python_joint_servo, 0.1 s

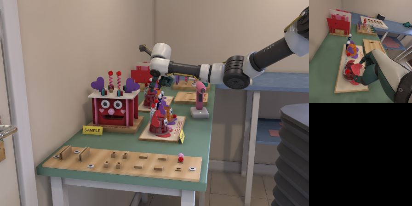R joints 30 49 59 -1 -88 115, 392 -757 100, 29 -28 -91, -67 -74 1, 27, tips 15 18 125, 15 76 126, 6 44 73, -9 40 65, -22 39 59. Torso joints 360. Base. Camera 625 687 434, -15 -95 -27, -99 15 0
arm.servo_j([0.515, 0.862, 1.022, -0.015, -1.528, 2.013])
arm.gripper.move(0.027)
arm.move_thumb(0.015, 0.018, 0.125)
arm.move_index(0.015, 0.076, 0.126)
arm.move_middle(0.006, 0.044, 0.073)
arm.move_ring(-0.009, 0.040, 0.065)
arm.move_little(-0.022, 0.039, 0.059)
torso.move(0.360)
base.move(0.000, 0.000, 0.000)

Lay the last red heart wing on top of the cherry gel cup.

arm.servo_j([0.526, 0.808, 0.953, -0.130, -1.472, 2.030])
arm.gripper.move(0.024)
arm.move_thumb(0.015, 0.019, 0.125)
arm.move_index(0.015, 0.074, 0.126)
arm.move_little(-0.021, 0.039, 0.059)
